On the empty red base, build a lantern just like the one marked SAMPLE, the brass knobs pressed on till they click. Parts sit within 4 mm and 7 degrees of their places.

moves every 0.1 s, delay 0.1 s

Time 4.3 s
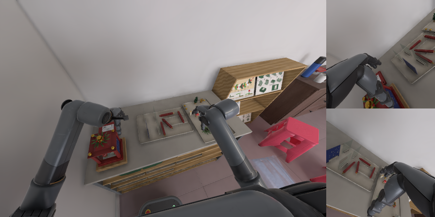C546 R549624351500600500481500598096t517487622i529606624m506607625r482607621e582616253 L441615339500600501518501402096t517513622i529394624m506393625r482393621e403609247

hold
B501500496
B503500485
B506500469
R502501501 B509500453
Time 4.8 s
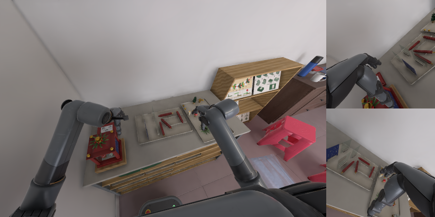C546 R549624351500600500481500598096t517487622i529606624m506607625r482607621e582617254 L441615339500600501518501402096t517513622i529394624m506393625r482393621e403610246

R503501501 L503500502 B511499441
L503500502 B513499433
B514499429
B514499429
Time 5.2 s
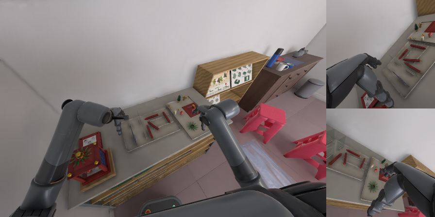C546 R549624351500600500481500598096t517487622i529606623m506607625r482607621e581616254 L441615339500600501518501402096t517513622i529394624m506393625r482393621e402609244

B513499430
B512499436
B511499444
B509499456
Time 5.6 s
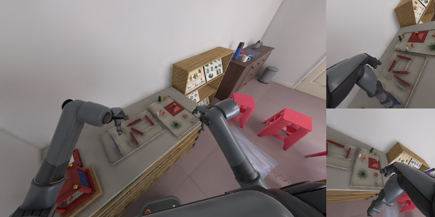C546 R549624351500600500481500598096t517487622i529606624m506607625r482607621e581616254 L441615339500600500518500402096t517513622i529394624m506393625r482393621e402609245

B506500470
R498499499 B503500485
R497499499 L497500498
R498499499
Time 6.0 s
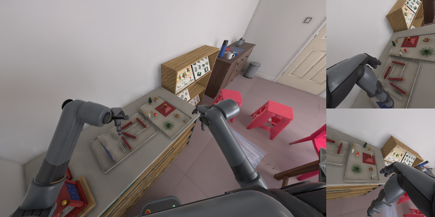C546 R549624351500600500481500598096t517487622i529606624m506607625r482607621e581616252 L441615339500600500518500402096t517513622i529394623m506393625r482393621e403609247

hold
hold
hold
hold
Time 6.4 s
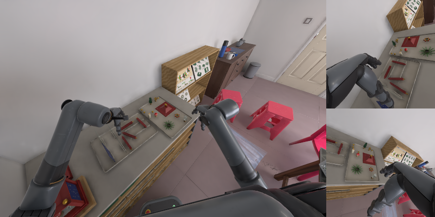C546 R549624351500600500481500598096t517487622i529606623m506607625r482607621e582616253 L441615339500600501518501402096t517513622i529394623m506393625r482393621e403609247

Lm500508500r500502501
Lm500530495r502525501
Lm500553475r505554485
Li500501500m500553454r505560459
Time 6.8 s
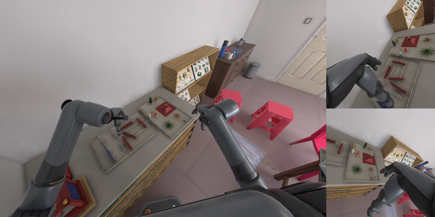C546 R549624351500600500481500598096t517487622i529606623m506607625r482607621e582617253 L441615339500600501518501402093t517513622i529394623m506412623r483407623e403609247

Lm500533457r503541447
hold
Lm500502491
Lr500500494
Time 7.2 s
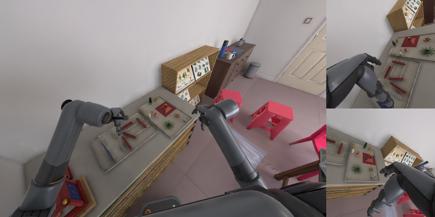C546 R549624351500600500481500598096t517487622i529606623m506607625r482607621e582616253 L441615339500600501518501402071t517513622i529395624m506456577r487460570e403609247

L497501499500499500500t500497501i499508501
L487506495499495501500t500492502i499514502e485492493
L475511490498490502500t500489502i499516501e472483487
L464516485498487503500t500490501i499513500e465476481
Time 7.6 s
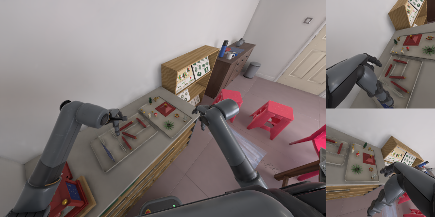C546 R549624351500600500481500598096t517487622i529606623m506607625r482607621e581616253 L437617337499600500523500403061t517508623i528405625m506456575r487460567e400608246

L458520482497485503500t500488500i500504500e464471477
L456522482497484503500t500490500i500504500e466467477
L455522482497484503500t500498500i500506500m500500499e475472477
L456522482497484503500t500485500i498521498m500500497r500500498e481477479
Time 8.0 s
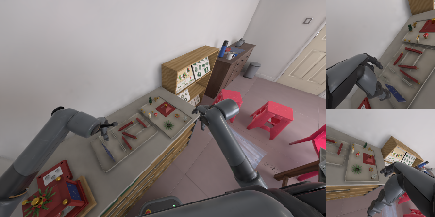C546 R549624351500600500481500598096t517487622i529606623m506607625r482607621e582617253 L419626330496600495545498411043t517495624i527414625m506456575r487460567e385596237

L456522482497483503500t500497500i500501500m500500499r500501500e485480481
L455523482497483503500t500499499m500500501r500500501e491487482
L454523482497484503500t500504500i501489501r500500501e495491483
L455523482497484503500t500502500m500500501e492484488
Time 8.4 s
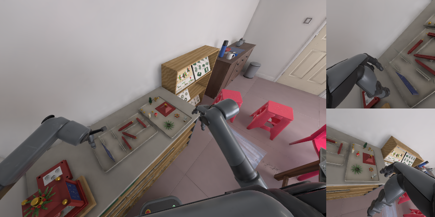C546 R549624351500600500481500598096t517487622i529606623m506607625r482607621e582616253 L399636322494599489566496425037t517491624i527419625m506456574r487460567e379587228

L455522482497484503500e493485490
L456522482496484503500e496491492
L456522482496483504500e495489497
L455522482497483504500
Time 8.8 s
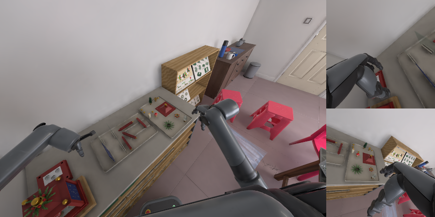C546 R549624351500600500481500598096t517487622i529606624m506607625r482607621e582617253 L379646314493598482582495443039t517492624i527416625m506456575r487460567e376583223

L454522482497484503500e496492501
L455523481497484503500e497494503
L455522483497484504500e498497505
L455523482497484503500e499498509
